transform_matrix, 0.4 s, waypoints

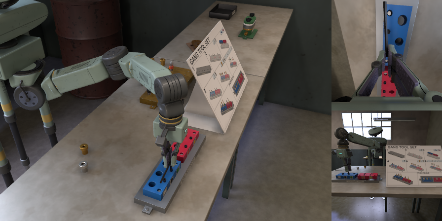R 831 -101 97, 0 0 -100, -100 -5 0, 4. Base. Camera 1118 -765 767, -34 75 -56, 91 41 -1
matrix: 0.047 -0.999 0.001 0.831 -0.999 -0.047 -0.001 -0.101 0.001 -0.001 -1.000 0.097; gripper: 0.004
base: 0.000 0.000 0.000

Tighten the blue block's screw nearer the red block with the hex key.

matrix: 0.851 -0.525 0.000 0.833 -0.525 -0.851 -0.005 -0.098 0.002 0.004 -1.000 0.097; gripper: 0.000
